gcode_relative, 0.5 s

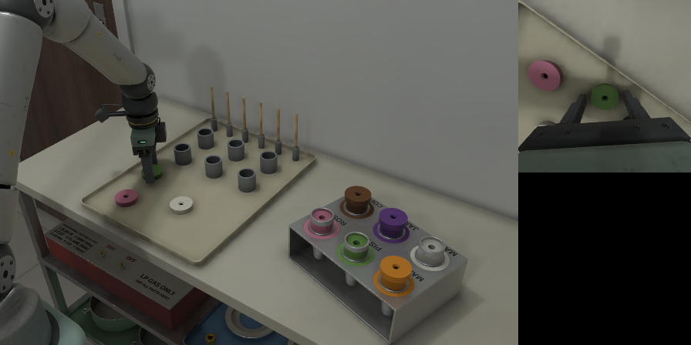R 539 191 23, 0 0 -100, 77 64 0, 66. Base. Camera -154 -628 735, 66 49 -57, 58 -81 -2

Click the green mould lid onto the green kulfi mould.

G91 G1 X0.0 Y-0.1 Z-3.9 A0.0 B0.0 C0.0 S25.7
